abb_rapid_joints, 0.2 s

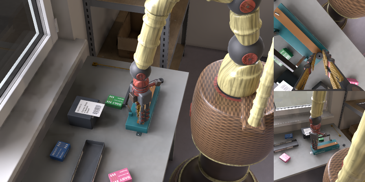R joints -12 12 44 111 0 12 -31, 410 81 826, 0 0 -100, -69 73 0, 25. Torso joints 262. Camera 233 1126 2098, 13 -68 -72, -99 -17 -1
MoveAbsJ [-11.9,12.5,44.0,111.3,-0.3,12.3,-31.2], vmax, fine, tool0;
g_MoveTo 25.3;
Set_torso [261.7];

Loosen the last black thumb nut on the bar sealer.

MoveAbsJ [-12.0,12.6,43.8,111.4,-1.0,12.2,-62.8], vmax, fine, tool0;
g_MoveTo 20.6;
